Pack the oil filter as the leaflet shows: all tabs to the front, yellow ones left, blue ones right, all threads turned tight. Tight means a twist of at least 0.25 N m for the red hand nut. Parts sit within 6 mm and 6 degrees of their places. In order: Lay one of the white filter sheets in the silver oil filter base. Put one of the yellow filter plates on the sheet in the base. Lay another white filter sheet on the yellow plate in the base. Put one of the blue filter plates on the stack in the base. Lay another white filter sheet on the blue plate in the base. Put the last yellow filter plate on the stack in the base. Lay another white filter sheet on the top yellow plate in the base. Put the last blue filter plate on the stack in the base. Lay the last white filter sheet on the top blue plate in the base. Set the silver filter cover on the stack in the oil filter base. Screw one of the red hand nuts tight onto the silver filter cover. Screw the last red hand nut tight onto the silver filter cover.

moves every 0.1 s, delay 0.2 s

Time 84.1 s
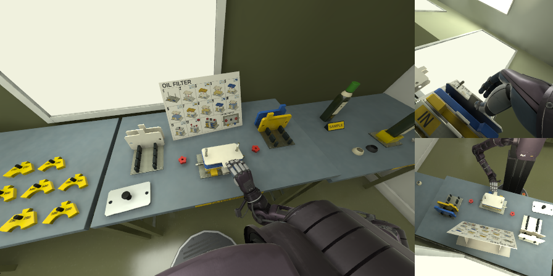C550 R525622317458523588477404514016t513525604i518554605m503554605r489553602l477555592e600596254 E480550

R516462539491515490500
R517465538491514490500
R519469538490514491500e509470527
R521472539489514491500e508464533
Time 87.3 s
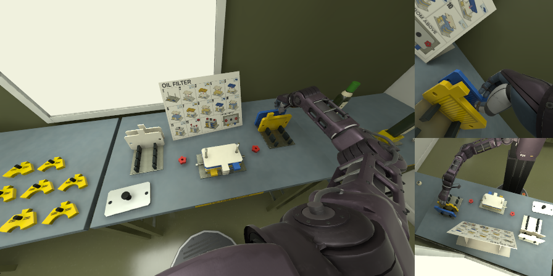C550 R592612387521596519480485597016t513525604i518554605m503554605r489553602l477555592e597573290 E480550

R499508499498500499500t500494500i500505500m500505500r501506500l500506500
R499518499496500499500
R499530500495500499500
R498535500494499499500r500502500
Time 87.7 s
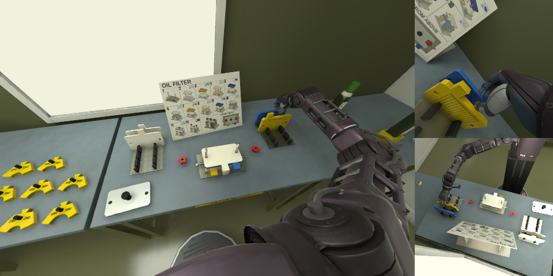C550 R592615387521596517480487597023t513522604i518557605m503557605r490558602l477560592e596574291 E480550

R498530500
R498520499497500499500
R500509499
hold
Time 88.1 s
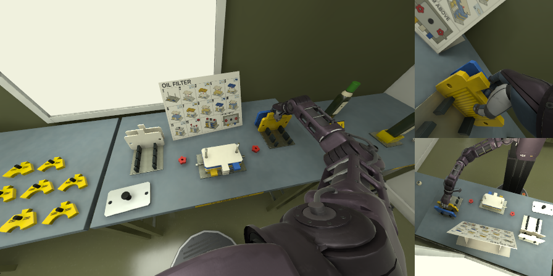C550 R592626387522597512479493598027t513519604i518559605m503559605r490559602l477561592e592579293 E480550

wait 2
Rt500504500i500496500m500495500r500495500l500495500
hold
Ri500496500r500495500l500495500
Rt500503500i500496500m500495500r500495500l500494500
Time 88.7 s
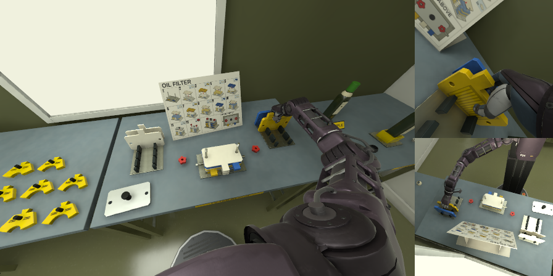C550 R592627387522597511479494598023t513521604i518557605m503557605r490557602l477559592e592579293 E480550

Rt500503500i500496500m500495500r500495500l500494500
Ri500496500m500495500r500495500l500494500
Rt500503500i500495500r500495500l500494500
Rt500503500i500495500m500501500r500495500l500494500
